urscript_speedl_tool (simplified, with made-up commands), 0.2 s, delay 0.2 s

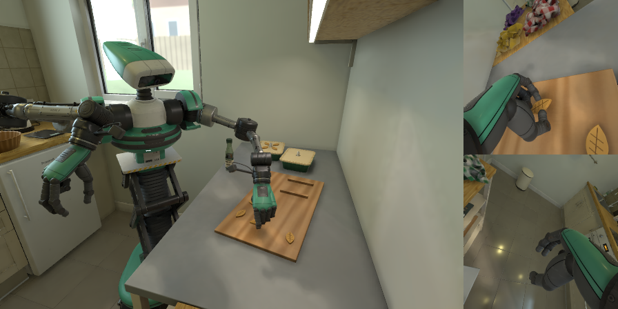R -373 312 475, 0 100 0, -51 0 -86, 40, tips 15 20 124, 24 74 125, 6 74 125, -10 40 66, -22 39 59. L 87 508 653, 0 100 0, 0 0 100, 9, tips 18 -30 106, 18 -63 108, 6 -45 64, -10 -42 58, -22 -42 52. Base. Camera 540, 0 36 93, 100 0 0

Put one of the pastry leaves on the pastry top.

right: speedl(in_tool([0.000, 0.000, 0.000, 0.00, 0.00, 0.00]), a=5)
right: rq_move(150)
right: set_thumb([0.000, 0.000, 0.000])
right: set_index([0.000, 0.000, 0.000])
right: set_middle([0.000, 0.000, 0.000])
right: set_ring([0.000, 0.000, 0.000])
right: set_little([0.000, 0.000, 0.000])
left: speedl(in_tool([-0.078, 0.172, -0.059, 0.01, -0.01, -0.16]), a=5)
left: rq_move(240)
left: set_thumb([0.000, 0.000, 0.000])
left: set_index([0.000, 0.000, 0.000])
left: set_middle([0.000, 0.000, 0.000])
left: set_ring([0.000, 0.000, 0.000])
left: set_little([0.000, 0.000, 0.000])
set_base([0.000, 0.000, 0.00])
